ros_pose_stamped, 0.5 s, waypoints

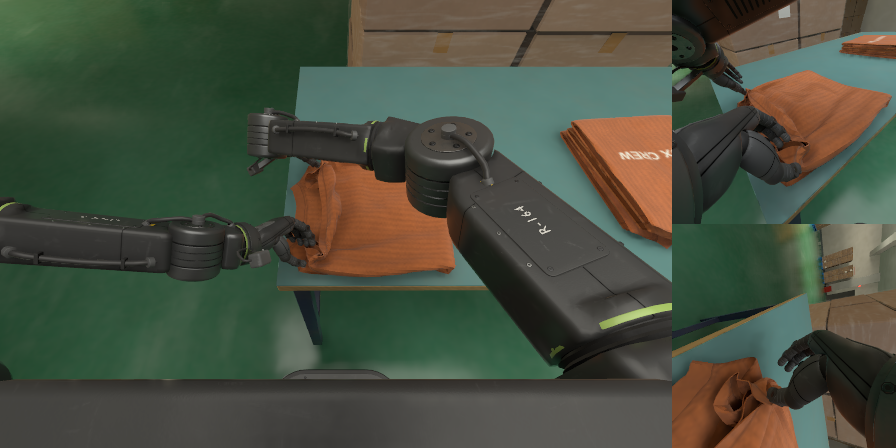R 613 50 53, 9 -53 -84, 98 18 -1, 31, tips 12 17 104, 18 61 105, 4 61 105, -11 62 102, -23 63 92. L 362 58 63, -15 -53 -84, -96 26 0, 31, tips 13 -18 104, 18 -61 105, 3 -61 105, -11 -62 102, -23 -63 92. Base. Head 0 58. Camera 123 2 547, 53 0 -85, 0 -100 0
right_pose: {position: {x: 0.6129, y: 0.0503, z: 0.0531}, orientation: {x: 0.615, y: 0.737, z: -0.183, w: 0.211}}
right_gripper: {position: 0.0313}
right_thumb: {thumb_x: 0.0121, thumb_y: 0.0174, thumb_z: 0.1041}
right_index: {index_x: 0.0176, index_y: 0.0615, index_z: 0.1053}
right_middle: {middle_x: 0.0035, middle_y: 0.0612, middle_z: 0.1049}
right_ring: {ring_x: -0.0109, ring_y: 0.0618, ring_z: 0.1019}
right_little: {little_x: -0.0227, little_y: 0.0634, little_z: 0.0920}
left_pose: {position: {x: 0.3619, y: 0.0579, z: 0.0631}, orientation: {x: 0.582, y: -0.761, z: 0.173, w: 0.229}}
left_gripper: {position: 0.0308}
left_thumb: {thumb_x: 0.0126, thumb_y: -0.0179, thumb_z: 0.1042}
left_index: {index_x: 0.0178, index_y: -0.0611, index_z: 0.1050}
left_middle: {middle_x: 0.0034, middle_y: -0.0615, middle_z: 0.1051}
left_ring: {ring_x: -0.0109, ring_y: -0.0618, ring_z: 0.1022}
left_little: {little_x: -0.0229, little_y: -0.0635, little_z: 0.0920}
base: {forward: 0.0000, left: 0.0000, turn_left: 0.000}
head: {pan: 0.000, tilt: 1.013}

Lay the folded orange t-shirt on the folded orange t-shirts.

right_pose: {position: {x: 0.6130, y: 0.0406, z: 0.1061}, orientation: {x: 0.601, y: 0.784, z: -0.100, w: 0.119}}
right_gripper: {position: 0.0388}
right_thumb: {thumb_x: 0.0131, thumb_y: 0.0130, thumb_z: 0.1041}
right_index: {index_x: 0.0176, index_y: 0.0650, index_z: 0.1053}
right_middle: {middle_x: 0.0035, middle_y: 0.0646, middle_z: 0.1050}
right_ring: {ring_x: -0.0110, ring_y: 0.0664, ring_z: 0.1023}
right_little: {little_x: -0.0226, little_y: 0.0680, little_z: 0.0920}
left_pose: {position: {x: 0.3697, y: 0.0646, z: 0.1097}, orientation: {x: 0.598, y: -0.779, z: 0.111, w: 0.152}}
left_gripper: {position: 0.0392}
left_thumb: {thumb_x: 0.0125, thumb_y: -0.0131, thumb_z: 0.1042}
left_index: {index_x: 0.0178, index_y: -0.0658, index_z: 0.1050}
left_middle: {middle_x: 0.0034, middle_y: -0.0660, middle_z: 0.1051}
left_ring: {ring_x: -0.0109, ring_y: -0.0664, ring_z: 0.1022}
left_little: {little_x: -0.0233, little_y: -0.0680, little_z: 0.0920}
